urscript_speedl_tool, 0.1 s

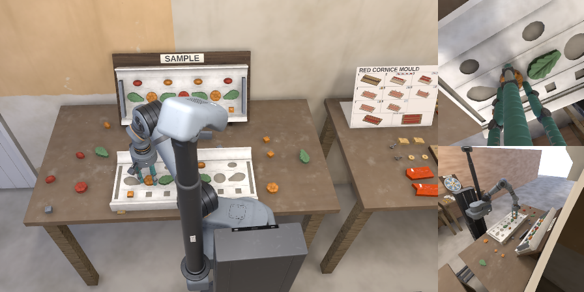R -275 1267 884, 0 100 0, 95 0 31, 51. Base. Camera 1314, 1 76 64, 100 -2 0

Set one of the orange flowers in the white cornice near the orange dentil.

speedl(in_tool([0.000, 0.000, 0.000, 0.00, 0.00, 0.00]), a=5)
rq_move(134)
set_base([0.000, 0.000, 0.00])
